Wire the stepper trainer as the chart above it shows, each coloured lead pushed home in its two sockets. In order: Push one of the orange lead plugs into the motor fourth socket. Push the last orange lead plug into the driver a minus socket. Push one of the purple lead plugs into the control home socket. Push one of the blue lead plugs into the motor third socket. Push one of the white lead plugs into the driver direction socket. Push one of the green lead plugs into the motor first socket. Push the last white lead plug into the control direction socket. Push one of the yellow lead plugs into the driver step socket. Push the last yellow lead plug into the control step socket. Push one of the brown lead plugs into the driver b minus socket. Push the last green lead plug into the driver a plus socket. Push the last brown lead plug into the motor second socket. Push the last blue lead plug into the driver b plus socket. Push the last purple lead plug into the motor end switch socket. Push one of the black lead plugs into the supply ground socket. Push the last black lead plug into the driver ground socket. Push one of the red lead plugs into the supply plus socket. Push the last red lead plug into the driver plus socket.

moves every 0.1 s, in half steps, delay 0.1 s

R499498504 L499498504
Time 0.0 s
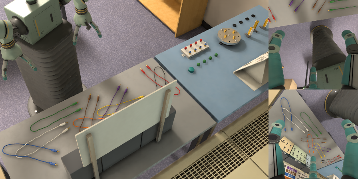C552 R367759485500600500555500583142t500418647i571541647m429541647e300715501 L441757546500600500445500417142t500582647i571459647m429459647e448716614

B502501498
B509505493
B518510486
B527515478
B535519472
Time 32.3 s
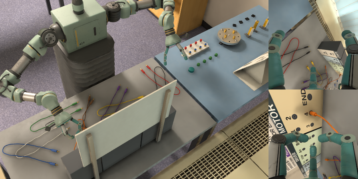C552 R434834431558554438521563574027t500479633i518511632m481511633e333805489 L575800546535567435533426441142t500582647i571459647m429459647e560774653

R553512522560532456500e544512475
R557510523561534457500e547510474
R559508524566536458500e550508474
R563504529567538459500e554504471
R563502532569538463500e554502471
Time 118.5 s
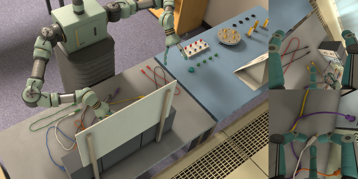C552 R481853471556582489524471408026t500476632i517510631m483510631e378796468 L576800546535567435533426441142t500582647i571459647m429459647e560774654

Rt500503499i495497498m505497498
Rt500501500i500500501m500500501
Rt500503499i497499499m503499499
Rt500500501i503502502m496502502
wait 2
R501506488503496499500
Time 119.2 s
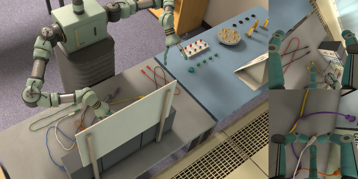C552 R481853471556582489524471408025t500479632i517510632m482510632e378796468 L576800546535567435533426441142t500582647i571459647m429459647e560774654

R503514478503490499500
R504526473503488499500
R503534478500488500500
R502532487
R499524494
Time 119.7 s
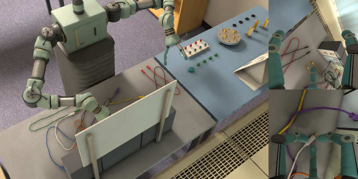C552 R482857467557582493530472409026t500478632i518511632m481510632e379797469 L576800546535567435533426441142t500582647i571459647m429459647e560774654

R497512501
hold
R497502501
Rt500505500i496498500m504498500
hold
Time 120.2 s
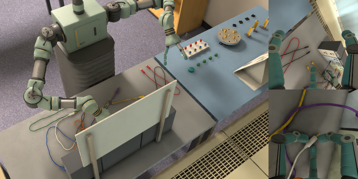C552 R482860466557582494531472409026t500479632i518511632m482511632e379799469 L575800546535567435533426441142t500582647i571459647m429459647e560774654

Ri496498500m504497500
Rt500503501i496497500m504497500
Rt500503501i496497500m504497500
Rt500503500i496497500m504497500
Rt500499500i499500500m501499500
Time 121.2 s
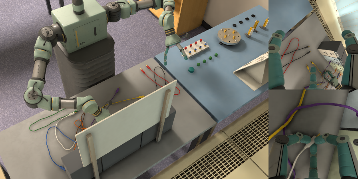C552 R482861466557582494531472409011t500485632i510506631m488507632e379799469 L576800546535567435533426441142t500582647i571459647m429459647e560774654

R497482501t500504498m505496496
R497474501t500505497i497498499m506495495
R497474501
Ri498499500
Ri499499500m505494495
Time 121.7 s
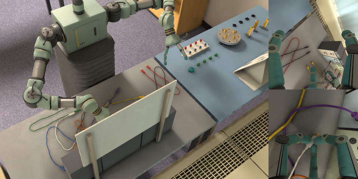C552 R482857466557582494531472409009t500486632i508505630m489508632e379797469 L576800546535567435533426441142t500582647i571459647m429459647e560774654

hold
hold
R497476501501504498500t500506496i498499499m507493494e502486497
R497456501505510496500m507492494e499474494
R498442496508520491500
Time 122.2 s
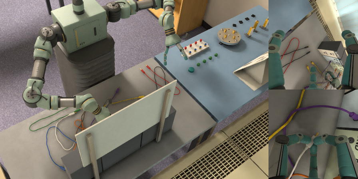C552 R482856466557582494531472409009t500486632i508505630m489507632e379796468 L576800546535567435533426441142t500582647i571459647m429459647e559774654

R497442493511530488500
R498442489512538486500
R497444483513542485500
R495446479513542485500
R488450479511542484500
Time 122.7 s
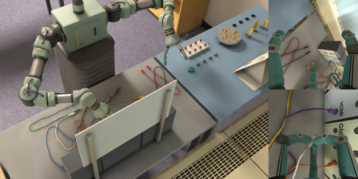C552 R482842463562577485503479402009t500486632i508505630m489507632e375791468 L575800546535567435533426441142t500582647i571459647m429459647e559774654

R472458481510542482500t500507496i499499500m507491493
R460474487510542482500
R464498482511542481500
R477520477511542481500
R496534471508542481500
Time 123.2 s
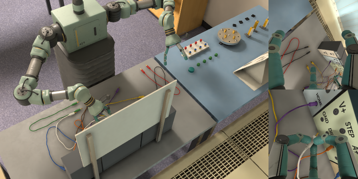C552 R477836459564571472473488405009t500486632i508504631m489507632e369793469 L575800546535567435533426441142t500582647i571459647m429459647e559774654

R512540469508540481500
R520542468507538483500t500507495i500500501m507490492
R524540465504534483500e535572519
R525530464502522489500e535566519
R524518465t500508495e530552516
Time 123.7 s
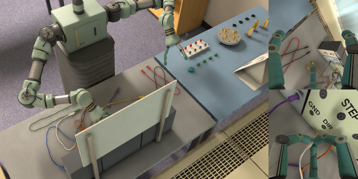C552 R479845451563565457444499417009t500486632i508504631m489507632e371805472 L576800546535567435533426441142t500582647i571459647m429459647e560774654

R514506476t500507495
R505502489
Rt500507496i494497495m509494494
hold
hold
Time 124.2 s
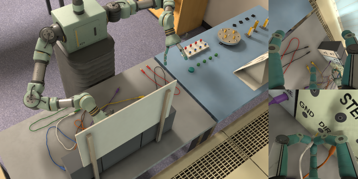C552 R482848446562564455441501419009t500486632i508505631m489507633e375812474 L576800546535567435533426441142t500582647i571459647m429459647e560774654

hold
hold
hold
R499496497
R501496496i497498500
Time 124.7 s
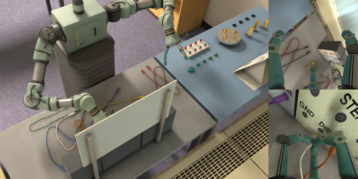C552 R482848446562564455441501419006t500486633i505503627m490508633e375812474 L576800546535567435533426441142t500582647i571459647m429459647e560774654

R502496494
R502496494
R502496494
R502496494
R502496494
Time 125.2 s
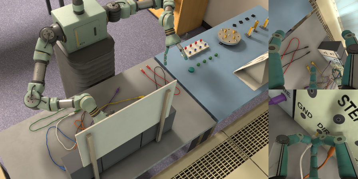C552 R483848445562564455441501419005t500486633i505503628m490508633e376811474 L576800546535567435533426441142t500582647i571459647m429459647e560774654

R503496495
R503496495498502499500t500508496
Rt500509495i497498499m508492493
R502498494t500510494i497498499m510491492
hold
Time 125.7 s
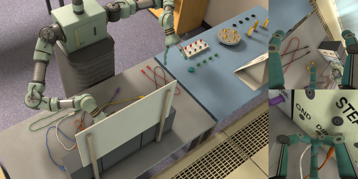C552 R484847444562563454440501420004t500486634i503502627m491509633e377812474 L575800546535567435533426441142t500582647i571459647m429459647e560774654

Ri498499500m509491493
Rt500509494i499500501m507491493
Rt500507496i501501503m504492496
Ri502502503m503492496
R496496502t500506497m502492497
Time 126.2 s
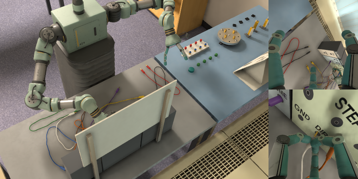C552 R484848443562563454440500420002t500486634i502500626m494510633e377812474 L576800546535567435533426441142t500582647i571459647m429459647e560774654

R494498505t500505497i503502504m501493497
R492498509i503502504m501493498
R490498510502498501500
R492496509
Rt500505497
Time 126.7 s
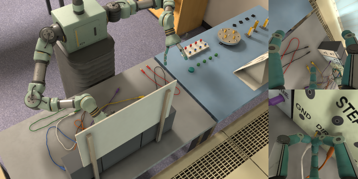C552 R484847444562563454440500420004t500486634i504502629m492510634e376812474 L576800546535567435533426441142t500582647i571459647m429459647e560774654

R498498503i502502502m501494497
Rt500504498
hold
Rm501494498
hold
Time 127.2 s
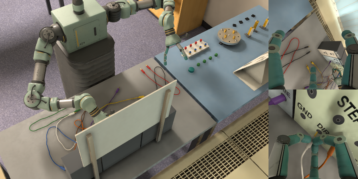C552 R483847445562564455441501419006t500486635i506504631m492510634e376811474 L576800546535567435533426441142t500582647i571459647m429459647e560774654

R490496510
R480496525e486520513
R469488542499492502500e472516512
R459474552497478508500
R457464563495466511500
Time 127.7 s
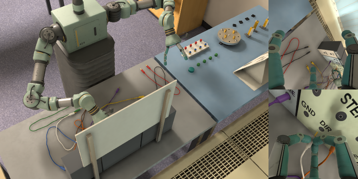C552 R481847449563564455442500419006t500486635i506504631m492509634e373813475 L576800546535567435533426441142t500582647i571459647m429459647e560774654

R463466572494460513500
R469480580493456514500
R475492585493456514500
R479502587493456514500
R481508587493456514500
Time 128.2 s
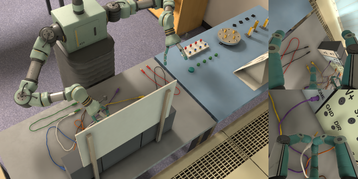C552 R473842465567568471468491406006t500486635i506504631m492509634e364807474 L575800546535567435533426441142t500582647i571459647m429459647e560774654

R483510588491456513500
R483510588491456513500i501500501m501495498
R483512588489456512500
R481512587489456512500
R483514588489456512500e515494493
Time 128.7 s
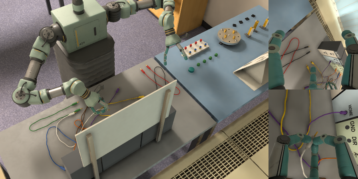C552 R470845485566574489503482402007t500486635i507504632m492509634e363805474 L575800546535567435533426441142t500582647i571459647m429459647e560774654

R483512588488456511500
R483514588488456511500
R484518586486456510500
R485530577487458508500
R487544564488462506500
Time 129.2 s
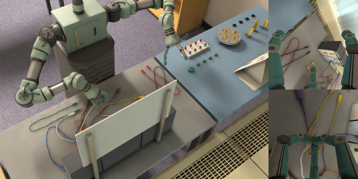C552 R466849505561579503537474411007t500486635i507504632m492510634e367805473 L575800546535567435533426441142t500582647i571459647m429459647e560774654

R491552545491472506500t500503498
R494548523495484504500
R496536509t500502499m500498499
Rt500501500m500501500
R497506501t500498500i501501500m499501500
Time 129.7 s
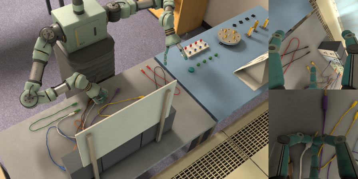C552 R464859514557582509555471422007t500486635i507504632m492509634e369811475 L576800546535567435533426441142t500582647i571459647m429459647e560774654

Rt500497500i503502500m497501500
Rt500494500i506504500m494502500
Rt500489499i513507500m488504499
Rt500492499m490503499
Rt500496498i508505501m493501499
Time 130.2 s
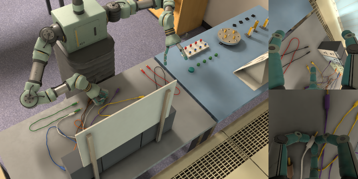C552 R464860514557582509555471421025t500477634i516509632m483513633e369812475 L576800546535567435533426441142t500582647i571459647m429459647e560774654

Rt500499500
Rt500500499m499499500
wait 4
R497486501t500501499i498499499m502499499
R497468501t500504498i495497497m506497497
R497452501t500502500i498499499m502499499
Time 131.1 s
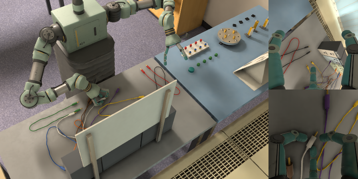C552 R464859514557582509555471421032t500476632i521512633m479512633e369812475 L576800546535567435533426441142t500582647i571459647m429459647e560774654

R499444502t500504499i495497498m505497498
R499452502t500500501i501500501m499500501
R499470502t500501500i498499500m502498500
Rt500499501i502501502m498501502
hold
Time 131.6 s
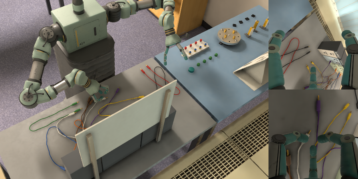C552 R464850514557582509555471421024t500479632i517510631m483509631e371806472 L576800546535567435533426441142t500582647i571459647m429459647e560774654

hold
R493502503500484500500
R491506503500470500500
R486508503500460500500
R485508504500460500500
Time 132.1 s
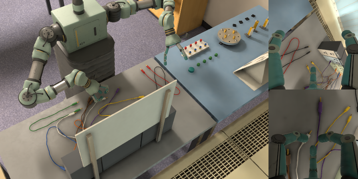C552 R464850515556582514561471426026t500478632i518511633m482510633e370805472 L576800546535567435533426441142t500582647i571459647m429459647e560774654

R483508507500464500500
R483510510500472500500
R487508508500482500500
hold
hold
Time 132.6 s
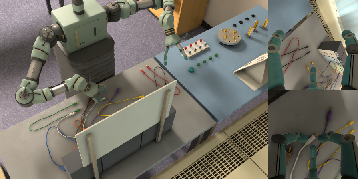C552 R461853516550582527577471443026t500478632i518511633m482510633e367802472 L575800546535567435533426441142t500582647i571459647m429459647e560774654

R497498501
hold
R498498499
R507506493500502500500
R515514489
R519526486500504500500
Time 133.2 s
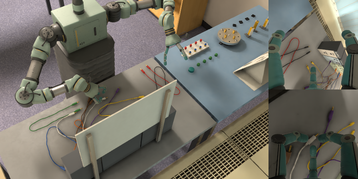C552 R461854515550582527578471444026t500478632i518511633m482510633e367802472 L575800546535567435533426441142t500582647i571459647m429459647e560774654

R517534490
R509532494
R501524498
R497512501
hold
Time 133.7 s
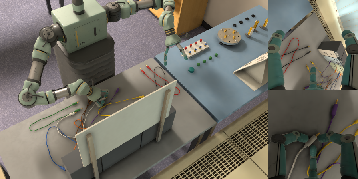C552 R464860514550582527577471443026t500479632i518511633m482511633e369807473 L575800546535567435533426441142t500582647i571459647m429459647e560774654

hold
Rt500505501i496498500m504497500
hold
Rt500505500i496497500m504497500
Rt500504500i496497500m504497500
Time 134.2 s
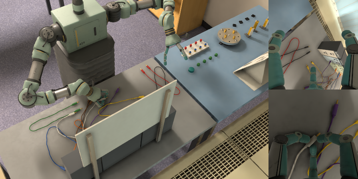C552 R464860514550582527577472443018t500483633i515509633m485509633e369807473 L575800546535567435533426441142t500582647i571459647m429459647e560774654

Rt500504500i496497500m504497500
Rt500501500i495498500m502499500
Rt500500499i498499499m502498498
Rt500503498i496498497m505497496
Rt500503498
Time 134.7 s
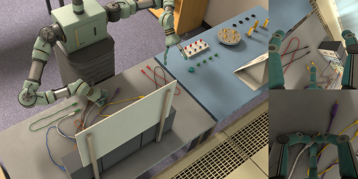C552 R464861514551582527577471443012t500485632i512506632m488507633e369807473 L575800546535567435533426441142t500582647i571459647m429459647e560774654

Rm504497497
R497496501t500503498m504496497
R497492501t500504497m505495496
R499482502i498498499m506495495
R499474502i499499500m505495496
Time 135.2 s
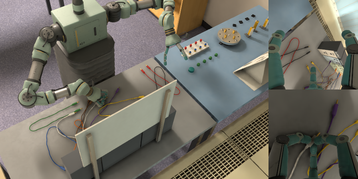C552 R464860514550582527577472443010t500486632i509505630m489508632e369807473 L576800546535567435533426441142t500582647i571459647m429459647e560774654

R499474502
R497484501m505494495
hold
R497496501
hold
hold
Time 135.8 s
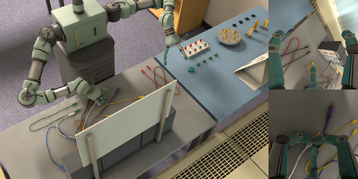C552 R464857514551582527577471443009t500486632i509505630m489508632e369805472 L575800546535567435533426441142t500582647i571459647m429459647e560774654

R497478501501504498500t500506496m506492494
R499456497501510498500i498499500
R500440486501520498500
R505440472501532498500i499499500
R508444457502540497500m506492493
R511450449502544494500
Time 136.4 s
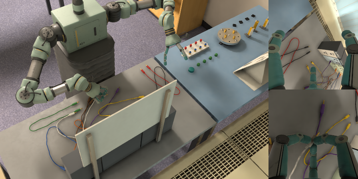C552 R465848511554582522570471434009t500486632i509505631m488507632e368800471 L576800546535567435533426441142t500582647i571459647m429459647e560774654

R511456445501544496500
R512460440499544494500
R513466436499544494500t500507495i500500501m506491494
R509474434499544494500
R509478431499544494500
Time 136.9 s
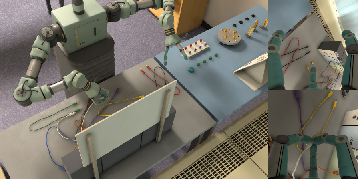C552 R468839498561579502543470415009t500486632i509505631m488507632e367796470 L575800546535567435533426441142t500582647i571459647m429459647e560774654

R507482430499544494500
R507488430499544494500
R507492430498544496500
R507496430498544496500
R506498429498544496500t500507494i501500501m507491492
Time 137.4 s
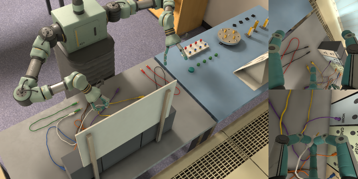C552 R471836480560577479507468405009t500486632i509505631m488507632e369795469 L575800546535567435533426441142t500582647i571459647m429459647e560774654

R507500430498544496500
R507504430496544495500
R512510430496544495500
R515518433495544497500
R519528440497544498500t500508494e556520500
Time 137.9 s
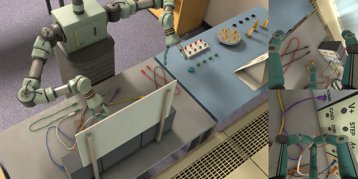C552 R473837463552574458474467409010t500486632i510505631m488507632e376798469 L575800546535567435533426441142t500582647i571459647m429459647e560774654

R525536447497542498500
R529542452495540497500t500509494i499499500m508490492
R529544454495534497500t500508494i500500501m507490493e560546515
R528534459497522498500t500509493i499499500m508490491e546546517
R522520464t500510493i498499500m509489491e533532513
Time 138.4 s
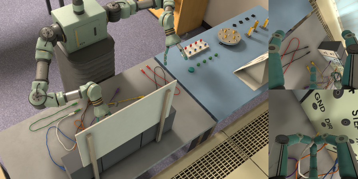C552 R478845451539572443450466421010t500486632i510505631m488507632e386804470 L576800546535567435533426441142t500582647i571459647m429459647e560774654

R513508477i497498499m510489490
R505500489t500507495i500500501m507491493
Rm506491493
Rm507491493
hold
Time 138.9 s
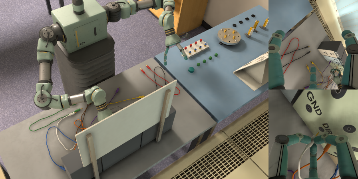C552 R482848446537572441446465423010t500486632i509505632m488507632e390808472 L575800546535567435533426441142t500582647i571459647m429459647e559774654

hold
R500496500
R502494497
R505490496
R505490496
hold
